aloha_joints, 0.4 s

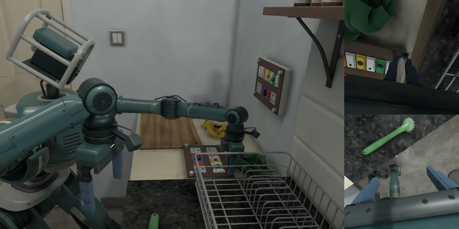R joints 130 61 -97 105 -64 111 -133, 382 -298 249, 0 0 -100, 0 -100 0, 110. L joints 87 17 -74 45 77 -100 46, 624 184 62, -1 1 -100, 32 -95 -1, 18. Torso joints 261. Base. Camera 659 -743 617, -26 90 -36, 96 29 2
[1.524, 0.295, -1.290, 0.793, 1.347, -1.738, 0.802, 0.16, 2.260, 1.062, -1.699, 1.825, -1.111, 1.938, -2.313, 1.00, 0.261, 0.000, 0.000, 0.000]

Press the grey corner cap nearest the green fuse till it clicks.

[1.514, 0.296, -1.290, 0.796, 1.343, -1.729, 0.803, 0.20, 2.260, 1.062, -1.699, 1.826, -1.111, 1.938, -2.313, 1.00, 0.261, 0.000, 0.000, 0.000]
